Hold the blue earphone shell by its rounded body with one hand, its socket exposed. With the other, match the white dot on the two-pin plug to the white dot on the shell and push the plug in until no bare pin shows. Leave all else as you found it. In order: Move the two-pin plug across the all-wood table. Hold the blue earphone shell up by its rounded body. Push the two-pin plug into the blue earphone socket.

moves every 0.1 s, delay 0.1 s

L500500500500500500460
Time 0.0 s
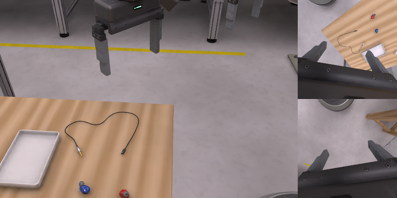C540 R565595448500600500424500435110e624515468 L490581374500600500424500435110e525504321

L500504499500503500460
L499511497500509500460
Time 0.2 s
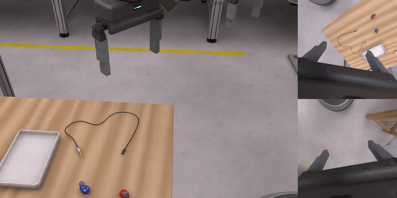C540 R565595448500600500424500435110e624515468 L490581374500600500424500436106e525505321

L497524494500519500460
L495537490500528500460
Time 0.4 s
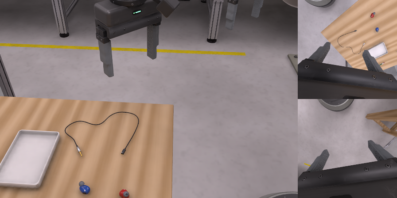C540 R565595448500600500424500435110e624515468 L489585373500600500417500445077e524506320

L493547487500536500460
L492552486500540500467
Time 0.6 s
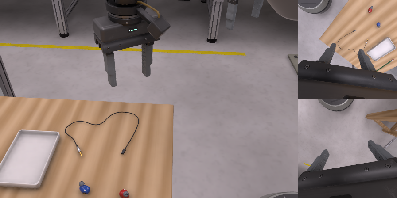C540 R565595448500600500424500435110e624515468 L488595370500600500406500467048e520510318

L493553486500541500500
L494554486500540500500
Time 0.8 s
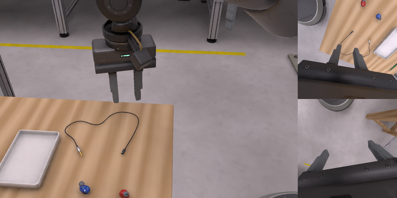C540 R564595448500600500424500435110e624515468 L486606368500600500400500495030e516515316

L495550488500534500500
L495545491501525501500
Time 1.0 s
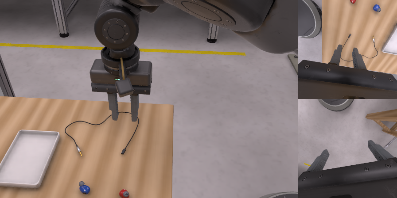C540 R564595448500600500424500435110e624515468 L485616365501600500402501520030e513520315

L497534494501516501500
L499522497
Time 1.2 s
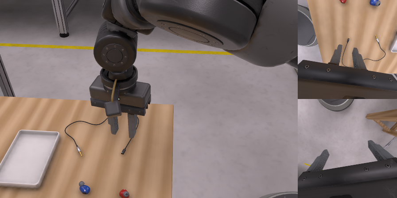C540 R564595448500600500424500435110e624515468 L484624364500600500405500532030e510524315

L501511499500502500500
L501504500
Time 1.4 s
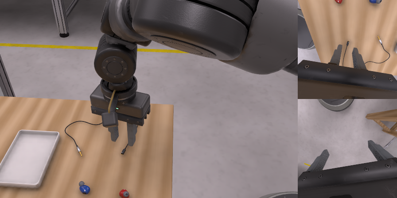C540 R564595448500600500424500435110e624515468 L484627363500600500406500534030e509526315

hold
hold
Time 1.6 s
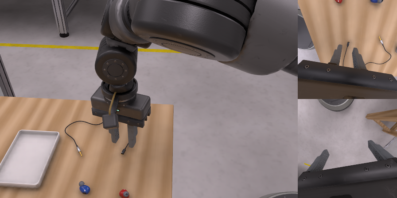C540 R564595448500600500424500435110e624515468 L485627363500600500406500534030e509526315

L500501500500500500492
L499509500500501500500
L499517500500502500500
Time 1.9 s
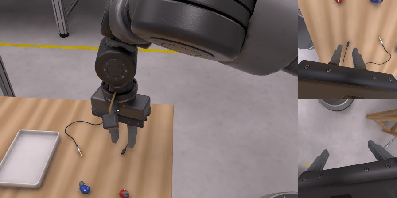C540 R565595448500600500424500435110e624515468 L484628363500600500406500535030e509527315

L499520500
L499517500
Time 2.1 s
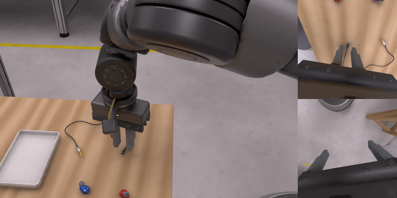C540 R564595448500600500424500435110e624515468 L484633363500600500407500536022e507529316

L500511500
L501507500
